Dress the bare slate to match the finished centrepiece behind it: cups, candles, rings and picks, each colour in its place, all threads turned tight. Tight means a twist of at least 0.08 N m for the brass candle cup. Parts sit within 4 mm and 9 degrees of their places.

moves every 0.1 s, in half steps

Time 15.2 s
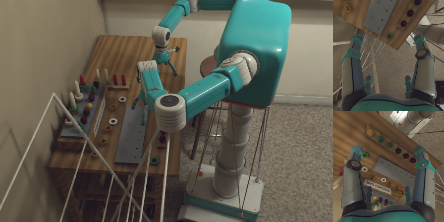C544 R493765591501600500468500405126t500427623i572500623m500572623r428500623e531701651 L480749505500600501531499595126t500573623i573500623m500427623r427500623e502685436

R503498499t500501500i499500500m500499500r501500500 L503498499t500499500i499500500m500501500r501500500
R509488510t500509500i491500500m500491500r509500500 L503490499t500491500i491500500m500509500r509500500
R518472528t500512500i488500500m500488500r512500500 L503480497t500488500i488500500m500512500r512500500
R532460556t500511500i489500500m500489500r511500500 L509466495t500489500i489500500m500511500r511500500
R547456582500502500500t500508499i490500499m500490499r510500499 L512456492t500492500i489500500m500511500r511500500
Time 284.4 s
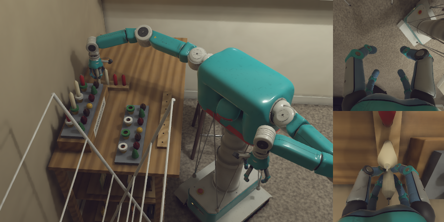C544 R399814646500600500423500436017t500485623i515500622m500515623r484500623e470748646 L585783450500600500437500578070t500542623i541500623m500459623r458500623e652747428

R502492501t500512494i484500492m500483491r516500492
R502470501t500510495i488500494m500486493r513500493
R503442499t500509496i490500495m500488494r511500495
R506412492t500508496i491500496m500489495r510500495
R510392483500502500500t500507496i492500496m500490495r509500495
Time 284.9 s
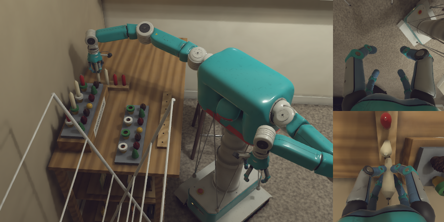C544 R399800644500600500423500436017t500485623i515500622m500515623r485500623e471743647 L585783450500600500437500578070t500542623i541500623m500459623r458500623e652747428

R519388462t500507497i492500497m500491496r508500496
R528398442500504500500r509500496
R537416420500504500500t500508496i491500495m500489494r510500495
R544434406500504500500t500509496i490500495m500488494r511500495
R548454397500504500500e507478499
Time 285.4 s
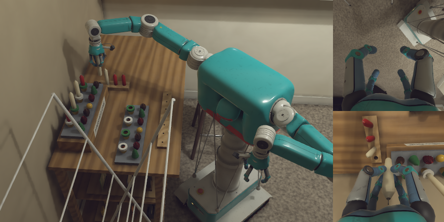C544 R408777624499600500421500439017t500485623i515500622m500515623r485500622e475735650 L585783450500600500438500578070t500542623i541500623m500459623r458500623e652747428

R550468391500506500500i490500495e501482492
R552482387498506499500t500508496i491500496m500489495r510500496e492486483
R550492387498506499500t500507497i493500497m500491496r508500497
R550500387t500506497i494500497
R552506387499504497500m500492496
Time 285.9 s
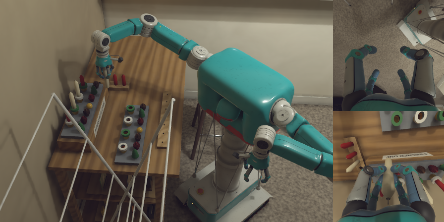C544 R422775593499600500418500442017t500485623i515500622m500515623r484500623e474731645 L585783450500600500437500578070t500542623i541500623m500459623r458500623e652747428

R551514389499506497500r507500496
R549520388500506500500
R549524388500506500500e477498444
R550528391498506499500e477498437
R550532393498506499500t500507496i492500496m500490495r509500496e478502431
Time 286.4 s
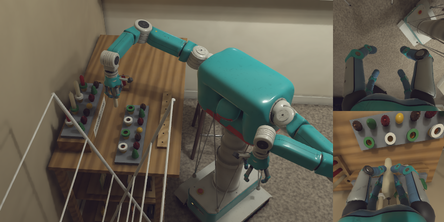C544 R436782563500600500415500447017t500485623i515500622m500515623r484500622e467731630 L585783450500600500437500578070t500542623i541500623m500459623r458500623e652747428

R549538395t500508496
R545546398499504502500i491500496m500489495r510500496
R540550409500504500500t500509496m500488495
R531546435500504500500i490500496m500488494r511500495
R520538461
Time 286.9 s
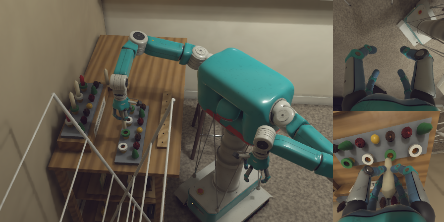C544 R447795540500600501413500451017t500485623i515500622m500515623r485500623e463735611 L585783450500600500437500578070t500542623i541500623m500459623r458500623e652747428

R509522484
Rt500508496i491501496m500489495r510501496
hold
hold
R502498501i492501497m500490496r509501496
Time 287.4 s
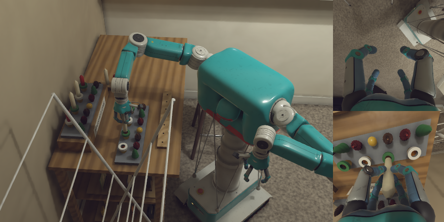C544 R447797538500600501413500451017t500485623i515500622m500515623r485500623e462737609 L585783450500600500437500578070t500542623i541500623m500459623r458500623e652747428

R503504499t500507497i493501497r508501496
R503508499i493501497r508501496
R502508501i493501497m499491496
R502506501i493501497r507501497
R502504501500498500500i493501497r507501497
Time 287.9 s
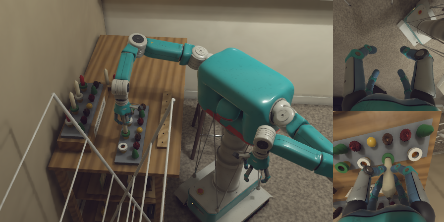C544 R447800538500600501413500450017t500485623i515500623m500515623r484500623e462738609 L585783450500600500437500578070t500542623i541500623m500459623r458500623e652747428

R502502501500496500500t500506497i494501497m499492496r507501497
R502502501500494500500i494501497r507501497
R502504501500490500500i494501497r506501497
R499506502500486500500i494501497r507501497e501498503
R499506502500486500500i493501497r507501497
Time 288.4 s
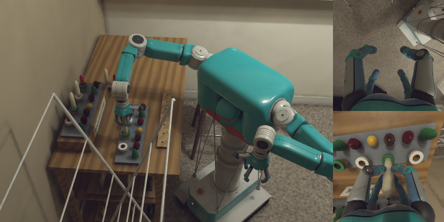C544 R447801538500600501417500444017t500485623i515500623m500515623r484500623e462738608 L585783450500600500437500578070t500542623i541500623m500459623r458500623e652747428

R502504501499486502500t500507497i493501497m499491496r508501497
R502508501500484500500i493501497r508501497
R501508503500484500500i493501497r508501497
R502506501500486500500i493501497r508501496
R502506501500488500500
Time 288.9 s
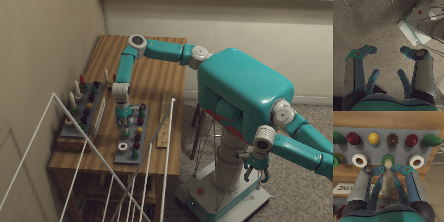C544 R447804538500600501427500432017t500485623i515500622m500515623r485500623e462739608 L585783450500600500437500578070t500542623i541500623m500459623r458500623e652747428

R500506500500492500500i493501497m499491496r507501496
R500508500500496500500
R502508501i494501497r507501497
R501506503i493501497m499491496r507501497
R501504503i493501497m499491496r508501497
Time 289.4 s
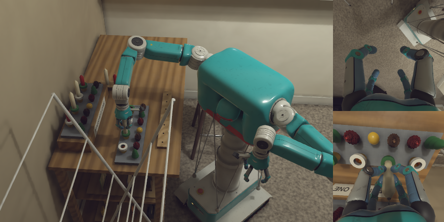C544 R447807538500600501429500430017t500485623i515500622m500515623r484500623e462741608 L585783450500600500437500578070t500542623i541500623m500459623r458500623e652747428

R502504501
hold
Ri493501497m499491496r508501497
Ri493501497m499491496r508501497
Ri493501498m499491496r507501497
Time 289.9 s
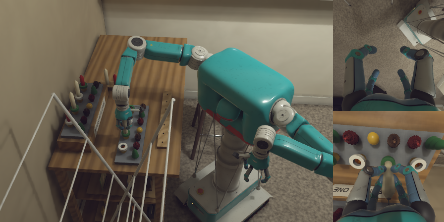C544 R447808538500600501429500430017t500485623i515500622m500515623r484500623e461741608 L585783450500600500437500578070t500542623i541500623m500459623r458500623e652747428

Ri494501498m499491496r507501497
Rt500503498i497501498m500496498r504501498
Rt500501500i500500499m500499500r501500500
Rt500498500i501500500m500501500r499500500
Rt500497500i503500500m500503500r497500500
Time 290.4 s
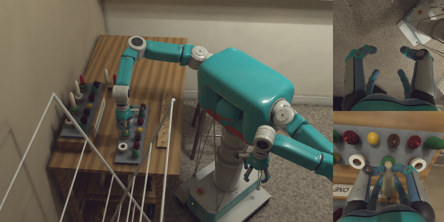C544 R447807538500600501429500430020t500483624i517500623m500517624r483500623e461741608 L585783450500600500437500578070t500542623i541500623m500459623r458500623e652747428

Rt500496500i504500500m500504500r496500500
Rt500492500i508500500m500508500r492500500
Rt500491500i509500500m500510500r491500500
hold
hold
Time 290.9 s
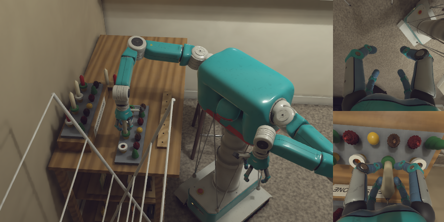C544 R447808538500600501429500430040t500473623i526500623m500526623r474500623e461741608 L585783450500600500438500578070t500542623i541500623m500459623r458500623e652747428

hold
R502484501i501500501r499500500
R502460501
R499428508
R496402520
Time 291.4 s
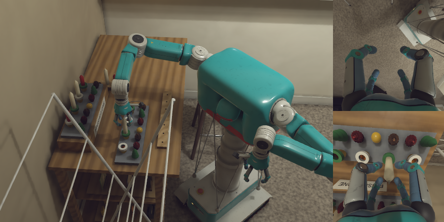C544 R447797539500600501429500430042t500473623i527500624m500528623r473500623e462738609 L585783450500600500437500578070t500542623i541500623m500459623r458500623e652747428

R488400543e514456537
R478416574500502500500e518460563
R470438598
R464458611500502500500
R462476615500504500500
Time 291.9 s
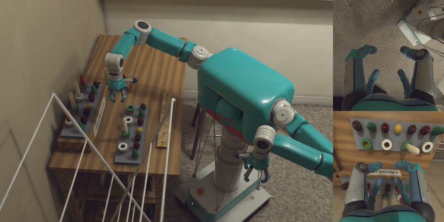C544 R439779562500600500427500431042t500473623i527500624m500528623r473500623e467730627 L585783450500600500438500578070t500542623i541500623m500459623r458500623e652747428

R463488617
R463496619500502500500
R463502619500502500500
R462508616500504500500
R462512616
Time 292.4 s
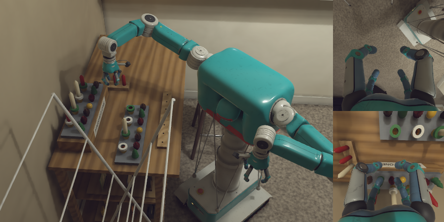C544 R428780594500600500425500433042t500473623i527500624m500528623r473500623e475732648 L585783450500600500438500578070t500542623i541500623m500459623r458500623e652747428

R462516616500502500500
R463518617500502500500
R464522615502504501500
R463524613
R461526612500502500500
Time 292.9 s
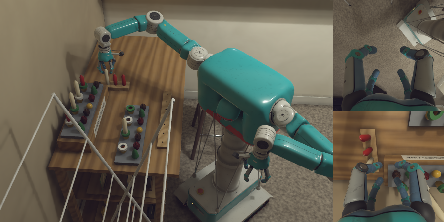C544 R418786626500600500424500435042t500473623i527500624m500528623r473500623e482734658 L585783450500600500437500578070t500542623i541500623m500459623r458500623e652747428

R463530608500502500500
R471530594500504500500
R478524569
R488516541
R495506515
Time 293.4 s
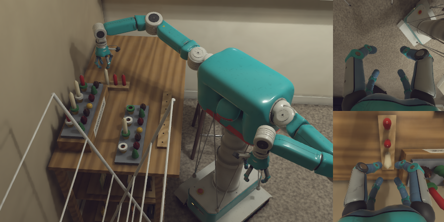C544 R411793645500600499423500436042t500473623i527500624m500528623r473500623e482737659 L585783450500600500437500578070t500542623i541500623m500459623r458500623e652747428

hold
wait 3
R501498498
hold
hold
hold
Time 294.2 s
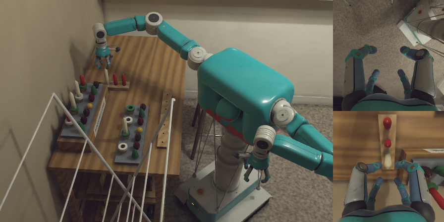C544 R411793645500600500423500436042t500473623i527500624m500528623r473500623e482737659 L585783450500600500438500578070t500542623i541500623m500459623r458500623e652747428

R500518500
R498536499
R497548501
R500552500
R502554501
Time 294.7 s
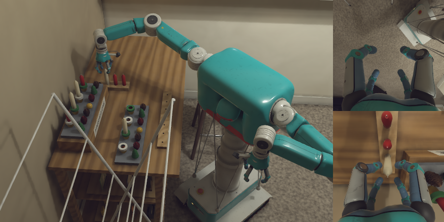C544 R411803644500600500423500436042t500473623i527500624m500528623r473500623e481739659 L585783450500600500438500578070t500542623i541500623m500459623r458500623e652747428

R502552501
R500542500
R500532500
R502516501
hold
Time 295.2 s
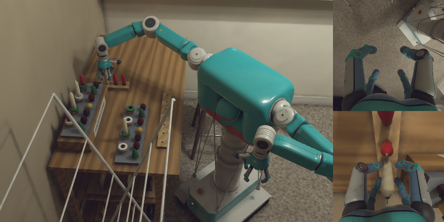C544 R411814644500600500423500436042t500473623i527500624m500528623r473500623e479741658 L585783450500600500438500578070t500542623i541500623m500459623r458500623e652747428

hold
hold
Rt500505500i495500500m500495500r504500500
Rt500513500i487500500m500487500r512500500
Rr512500500
Rt500504498i494500498m500494498r505500498
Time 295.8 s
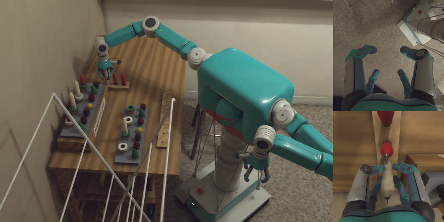C544 R411814645500600500423500436023t500483624i519500624m500519624r481500624e480741658 L585783450500600500437500578070t500542623i541500623m500459623r458500623e652747428

Rt500509496i485500494m500486494r514500494
Rt500502499i497500499m500497499r503500499
Rt500507498i491500497m500491497r509500497
Rt500512495i483500491m500482491r518500492
R500494500t500517491i476500485m500476485r524500486
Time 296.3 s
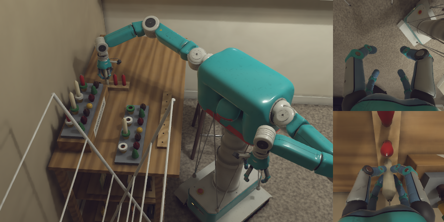C544 R411814645500600500423500436017t500485622i514500623m500516623r484500623e480741658 L585783450500600500437500578070t500542623i541500623m500459623r458500623e652747428

R499470502t500515492i479500487m500478487r522500487
R503442499t500512493i482500489m500481489r519500489
R507416488t500511494i484500491m500483491r517500491
R516406470500502500500t500510495i485500492m500484492r516500492
R529418440500504500500i486500492m500485492r515500492
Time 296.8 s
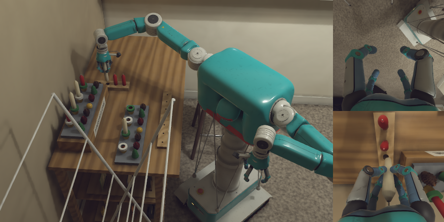C544 R412798641500600500422500437016t500486622i514500622m500515623r484500623e482737660 L585783450500600500437500578070t500542623i541500623m500459623r458500623e652747428

R542438409500506500500t500509496i487500493
R550460391500506500500m500486493r514500493
R553476386500506500500t500509496
R554488384500508500500i488501494m500487493r513501493
R553496381500508500500t500508496i489501495m500488494r513501494
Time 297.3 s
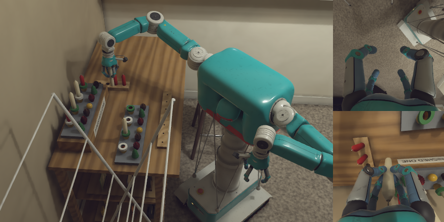C544 R425789613499600500419500442016t500486623i514500622m500515623r484500623e482735659 L585783450500600500437500578070t500542623i541500623m500459623r458500623e652747428

R553502381499508497500i489501495r512501494e470496463
R554508384499508497500t500507496i490501495m499489495r512501494
R554510384500506500500i490501495
R553514386500506500500i490501495m499489495r511501495
R550518387498508499500i489501495m499488494r512501494
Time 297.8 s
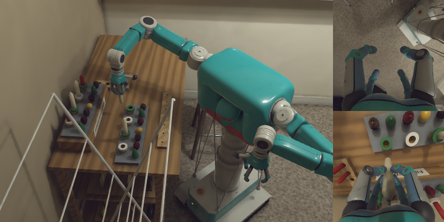C544 R440791581500600501415500447017t500486623i514500623m500516623r484500623e472736645 L585783450500600500437500578070t500542623i541500623m500459623r458500623e652747428

R548522392498508499500t500508496i488501494m499487493r513501493
R539522417i488501494m499487493r514501493
R527518444t500509496i488501494m499487493r514501493
R514510473499502502500i487501494r514501493
Ri487501494r514501493
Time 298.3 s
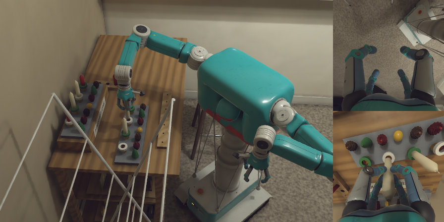C544 R449797561500600500413500451016t500486623i514500623m500516623r484500623e465738631 L585783450500600500438500578070t500542623i541500623m500459623r458500623e652747428

R502498501498500499500i488501493r514501493
Ri488501494m499487494r513501494
Rt500508496i489501494m499488494r512501494
R502500501i489501495m499488495r512501494
R502504501i489501495m499488495r512501494
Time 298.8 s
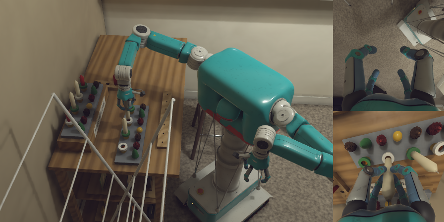C544 R449797561500600500413500451016t500486623i514500623m500516623r484500623e466739631 L585783450500600500437500578070t500542623i541500623m500459623r458500623e652747428

R502506501502500501500i489501495m499488495r512501494e500496496
R502506501i489501495m499488494r512501494
R503504499t500507496i490502494m499489494r512502494
R502504501i490502495m499489495r511502495
R500502500i490502495m499489495r511502494
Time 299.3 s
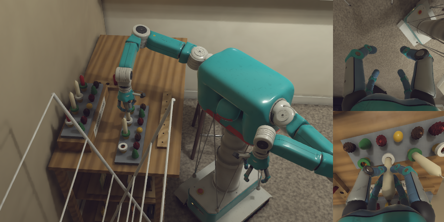C544 R449800561500600500413500451017t500486623i514500623m500516623r484500623e465739631 L585783450500600500438500578070t500542623i541500623m500459623r458500623e652747428

R500502500500496500500t500508496i489502494m499487494r513502493
R500502500500494500500t500509495i487502493m499485492r515502492
R501502503499492502500t500510495i486502493m499485492r516502492
R502504501499488502500i486502493m499484492r516502492
R502506501500486500500i486502493m499484492r516502492
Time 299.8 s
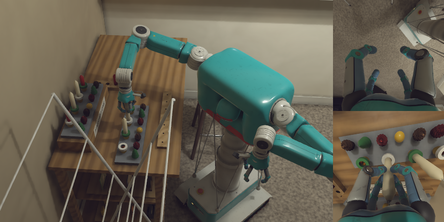C544 R449801561499600500417499445016t500486622i514500622m500515623r484500622e465739631 L585783450500600500437500578070t500542623i541500623m500459623r458500623e652747428

R500508500500486500500i486502493m499484492r517502492
R499508502500486500500i486502493m499484492r516502492
R502506501500484500500i486502493m499484492r516502491
R502506501500484500500i486502493m499484492r516502492
R502508501500486500500i486502493m499485492r516502492
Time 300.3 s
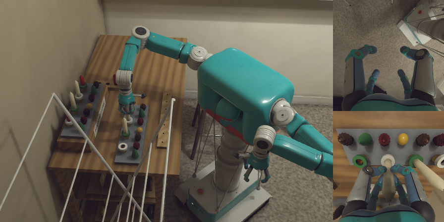C544 R449804561499600500425500434016t500486622i514500623m500515623r484500623e465741631 L585783450500600500437500578070t500542623i541500623m500459623r458500623e652747428

R502508501500490500500i486502493m499485492r515502492
R500506500500494500500i486502493m499485492r515502492
R500506500i487502493m499485492r515502492
R501508503i487502493m499485492r515502492
R501508503i487502493m499485492r515502492
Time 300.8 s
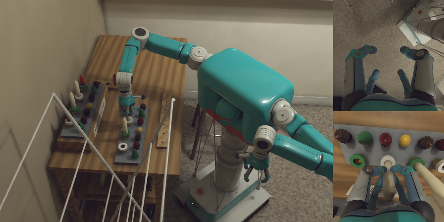C544 R449807561499600500429500430016t500486622i514500623m500515623r484500623e465742630 L585783450500600500437500578070t500542623i541500623m500459623r458500623e652747428

R502504501i487502493m499485492r516502491
R502502501i487502493m499485492r516502491
Ri487502493m499485492r515502492
Ri487502493m499484492r515502492
R500498500i486502493m499484492r516502492
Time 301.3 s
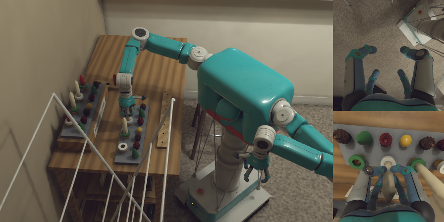C544 R449808561499600500429500430016t500486622i514500622m500515623r484500622e464742630 L585783450500600500437500578070t500542623i541500623m500459623r458500623e652747428

Ri486502493m499484492r516502492
Rt500508496i490502495m499488494r512502494
Rt500503499i496501498m500496498r504501498
Rt500499500i501500500m500501500r499500500
Rt500498500i502500500m500502500r498500500
Rt500497500i503500500m500503500r497500500
Rt500496500i504500500m500504500r496500500
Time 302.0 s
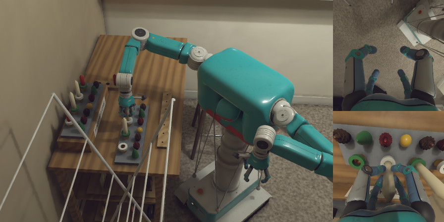C544 R449808561499600500429500430022t500483623i517500623m500518623r481500623e464742630 L585783450500600500438500578070t500542623i541500623m500459623r458500623e652747428

R502498501t500490500i511500500m500510500r490500500
Rt500491500r492500500
Rt500493500
hold
R502492501
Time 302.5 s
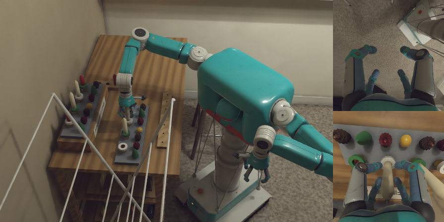C544 R449808561499600500429500430041t500473623i527500623m500527623r473500623e464742630 L585783450500600500438500578070t500542623i541500623m500459623r458500623e652747428

R502470501
R501444503
R500422504
R499412513
R495428541e521468536
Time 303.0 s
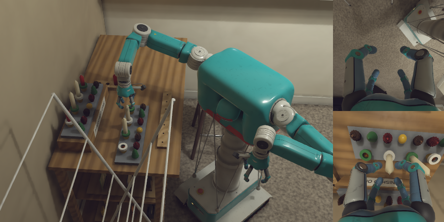C544 R449791563499600500429499430042t500473623i527500623m500528623r473500623e466737632 L585783450500600500437500578070t500542623i541500623m500459623r458500623e652747428

R491452575500502500500
R487478604500504500500
R482496621500504500500
R482508625501504498500
R483514623501504498500
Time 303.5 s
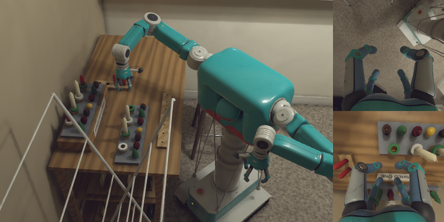C544 R444788593500600500426500432042t500473623i527500623m500528623r473500623e478734653 L585783450500600500438500578070t500542623i541500623m500459623r458500623e652747428

R483520623500504500500
R483522623
R483526623500504500500
R482528621
R483532617500504500500
